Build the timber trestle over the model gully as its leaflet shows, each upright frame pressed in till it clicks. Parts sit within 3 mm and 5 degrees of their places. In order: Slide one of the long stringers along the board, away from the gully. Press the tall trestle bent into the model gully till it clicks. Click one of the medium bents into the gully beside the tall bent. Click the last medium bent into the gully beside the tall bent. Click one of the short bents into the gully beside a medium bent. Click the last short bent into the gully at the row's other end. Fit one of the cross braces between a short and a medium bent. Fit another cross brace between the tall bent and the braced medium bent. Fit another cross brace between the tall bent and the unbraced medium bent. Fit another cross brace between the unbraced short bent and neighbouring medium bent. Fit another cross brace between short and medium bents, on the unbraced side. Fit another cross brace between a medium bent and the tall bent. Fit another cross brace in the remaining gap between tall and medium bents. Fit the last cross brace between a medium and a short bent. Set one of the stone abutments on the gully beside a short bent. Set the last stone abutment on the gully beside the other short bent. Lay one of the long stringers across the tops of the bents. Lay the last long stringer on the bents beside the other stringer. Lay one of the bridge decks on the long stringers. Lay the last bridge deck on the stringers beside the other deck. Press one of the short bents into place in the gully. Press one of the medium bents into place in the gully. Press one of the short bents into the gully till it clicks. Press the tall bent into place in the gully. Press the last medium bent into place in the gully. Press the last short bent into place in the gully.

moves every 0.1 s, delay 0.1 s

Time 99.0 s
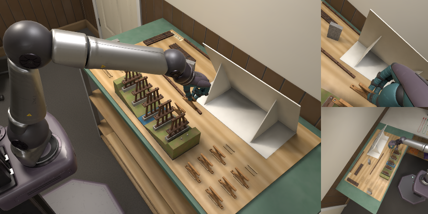C548 R526665418499600497580502560001t515539625i522556625m505555624r490540566l479539559e431580371

R451491532499499501500
R458500527
R469514519500499501500
R480524512
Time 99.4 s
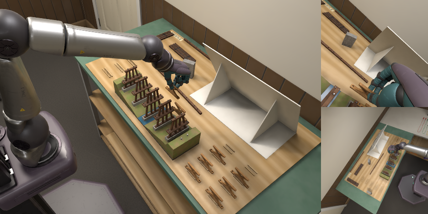C548 R510662428498600496579504561001t515539625i522556625m505555624r490540566l479539559e419576376

R490529505
R496527502
R498519500
hold
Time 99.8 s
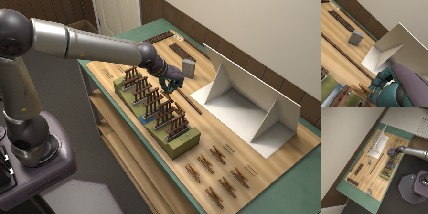C548 R507671431497600497579504561001t515539625i522556625m505555624r490540566l479539559e420576376

hold
hold
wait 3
R500499498
hold
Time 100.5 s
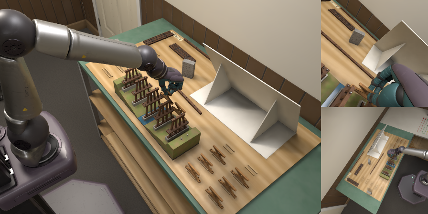C548 R507673431498600497579504561001t515539625i522556625m505555624r490540566l479539559e421576377

hold
R500500499
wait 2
R499501499
R499503499
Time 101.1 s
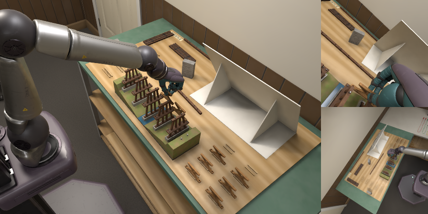C548 R507673431498600497579504561001t515539625i522556625m505555624r490540566l479539559e421576376

R499505499
R500505499
R500505499
R500505499
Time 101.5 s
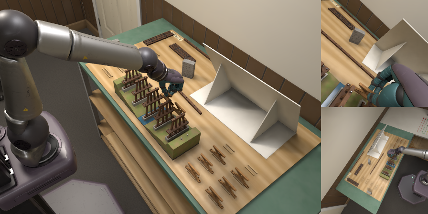C548 R507674431498600497579504561001t515539625i522556625m505555624r490540566l479539559e422577377

R500505499501499500500
R500504498502499501500
R500504497503500502500
R500504498503500502500
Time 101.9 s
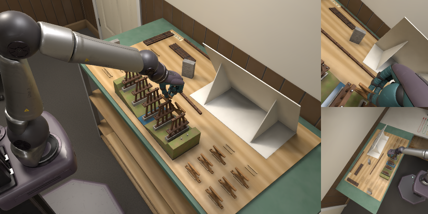C548 R507676430497600497578504562001t515539625i522556625m505555624r490540566l479539559e423577376

hold
R500501499
hold
hold
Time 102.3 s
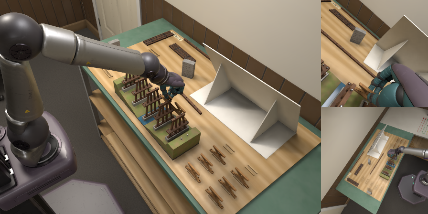C548 R508677430496600500578504562001t515539625i522556625m505555624r490540566l479539559e425577375

Rt499502499i499495498m500496498
Rt500501500i500498500m500499500
Rt500499500i500502500m500501500
R499498499t500499499i500504500m500504500
R500489498t500496499i500506500m500506500
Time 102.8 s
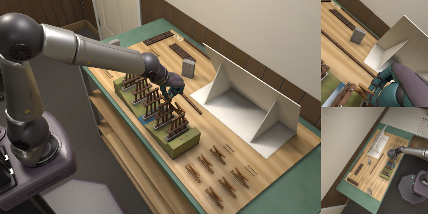C548 R508677430496600500578504562004t515536625i521556625m505555624r490540566l479539559e425577375

R502478496t500491499i501509500m500510501
R508467489t500493500i502505500m501506501
R516464480i502503500m501503501
R527470468500501500500
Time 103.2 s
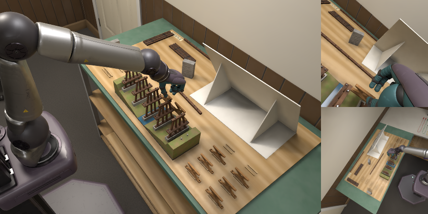C548 R508673430496600500578504562018t515531624i522563625m505563624r490540566l479539559e422577375

R536481458500501499500
R541494451500502499500
R544503449e528512479
R544510448500502499500
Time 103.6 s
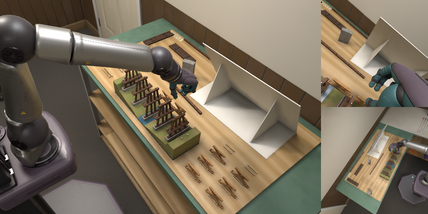C548 R519664417496600500579503561021t515528624i524565625m506564625r490540566l479539559e424577371

R544513448
R544516448
R543518449500501499500
R542521449500501498500
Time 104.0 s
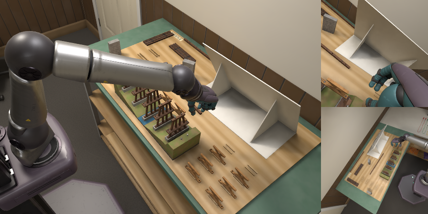C548 R533668401497600500580503560021t515528624i524565625m506564625r490540566l479539559e435583364

R542523450500502498500
R541525451
R541527452500502499500
R541528452
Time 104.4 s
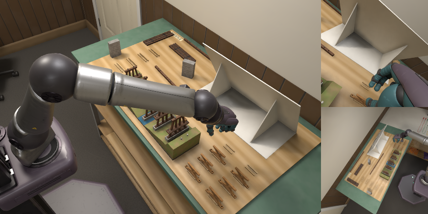C548 R547675384498600500581502559021t515528624i524565625m506564625r490540566l479539559e446591356

R540529453500501498500
R539529453500501498500
R536529456
R529527465499501499500
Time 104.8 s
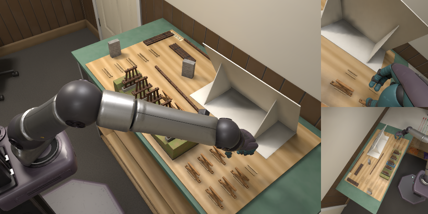C548 R561685369499600500582501558021t515528624i524565625m506564625r490540566l479539559e458603349

R520524476
R511516487500501499500
hold
hold
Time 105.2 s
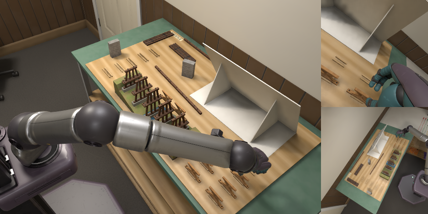C548 R569693359499600500582501557021t515528624i524565625m506564625r490540566l479539559e465614346

hold
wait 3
R498498501
hold
hold
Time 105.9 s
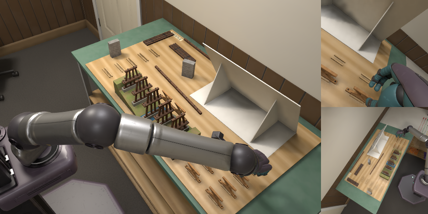C548 R569694359500600500582500557021t515528624i524565625m506564625r490540566l479539559e465615345

hold
R499499501
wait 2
R498506500
R498513500
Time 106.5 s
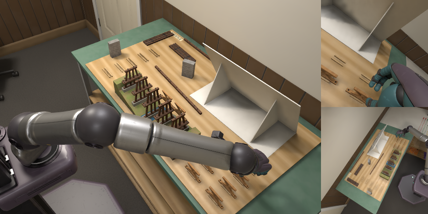C548 R569694359500600500582500557021t515528624i524565625m506564625r490540566l479539559e465614345

R498519500
R499518500
R499513500
hold
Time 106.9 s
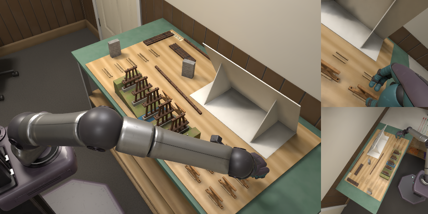C548 R569700359500600500582500557021t515528624i524565625m506564625r490540566l479539559e466616344

hold
hold
hold
Rt500505500i498497500m499497500
hold
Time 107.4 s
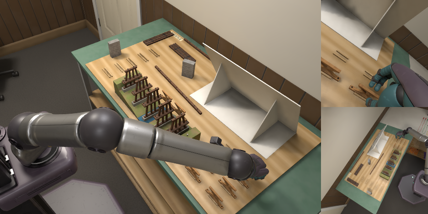C548 R569701359500600500582500557021t515528624i524565625m506564625r490540566l479539559e466617344

Rt500506500i499497500m499496500
Rt500506500i500497500m499496499
Rt501507499i500497500m499496499
Rt501506499i500497500m499495499
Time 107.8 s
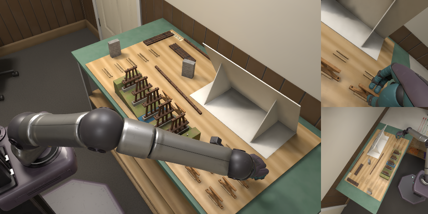C548 R569701359500600500582500557009t515536625i522560625m504559624r490540566l479539559e466617344

Ri499497500m500496499
Rt500504499i499496499m500495498
Rt500507499i499495499m501495498
Rt500508498i500495498m501495498
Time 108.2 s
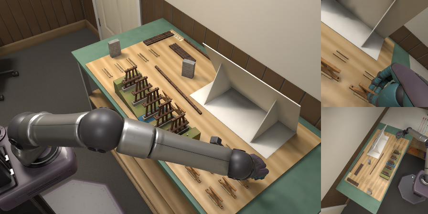C548 R569701359500600500582500557003t516538624i521557625m504556624r490540566l479539559e466617344

Rt500510498i500494498m501495498
Rt500511496
Rt499511496i500494498m500494497
hold
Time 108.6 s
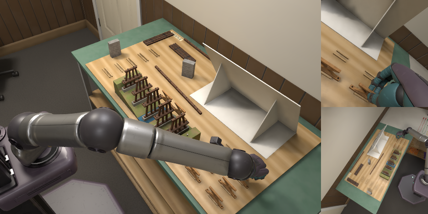C548 R569701359500600500582500557002t516539625i522556625m505556624r490540566l479539559e466617344

R498494501
R498485500
R499478500
R499474500
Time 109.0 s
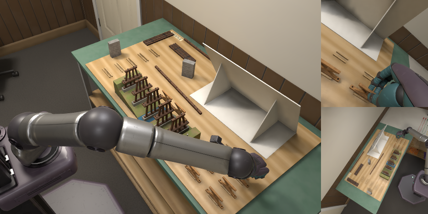C548 R569699359500600500582500557002t515539625i522556625m504555624r490540566l479539559e466616344

R499477500
hold
hold
hold
